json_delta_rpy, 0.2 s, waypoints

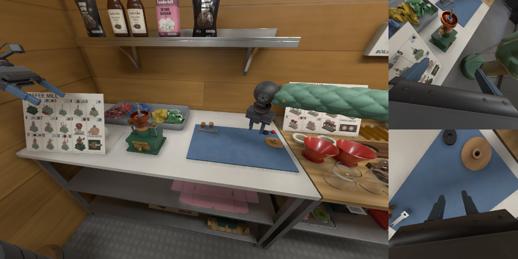R 739 -166 106, 18 -10 -98, -49 -87 0, 40. L 471 634 311, 19 -67 -72, -89 -42 15, 110. Camera 144 23 486, 80 18 -58, 22 -98 0

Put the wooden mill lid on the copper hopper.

{"right": {"position": {"x": 13.4, "y": -52.0, "z": -17.6}, "rotation": {"roll": -0.7, "pitch": -1.0, "yaw": 0.0}}, "left": {"position": {"x": -0.2, "y": 0.1, "z": 0.2}}}
